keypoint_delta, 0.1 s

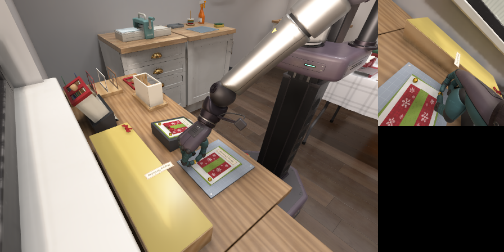R 16 469 425, 0 100 0, -80 0 -60, 2, tips 18 33 107, 19 56 108, 6 44 65, -10 43 57, -21 41 52. Base. Camera 486, 0 60 80, 100 0 0

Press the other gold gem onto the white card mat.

R499509502496499498503499503t500502498i501496498m500500501r500500500l501500500 B500500500
